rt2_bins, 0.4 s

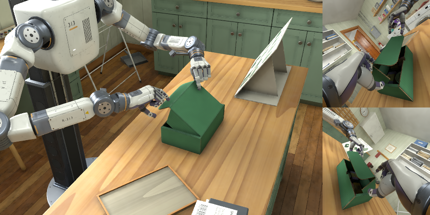R 522 -98 971, 47 47 -75, 42 63 66, 40, tips 15 9 124, 15 85 126, 6 43 74, -10 40 66, -22 39 60. L 575 141 933, 33 -48 -81, -37 73 -58, 41, tips 15 -8 124, 15 -85 125, 6 -44 75, -10 -40 66, -21 -39 59. Base. Camera 996 -985 1624, -39 74 -55, 89 45 -3

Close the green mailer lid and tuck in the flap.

0 128 127 137 131 170 67 148 128 128 128 128 128 128 128 128 128 128 128 128 128 128 128 128 128 128 128 128 128 151 128 128 128 128 128 128 128 128 128 128 128 128 128 128 128 128 128 128
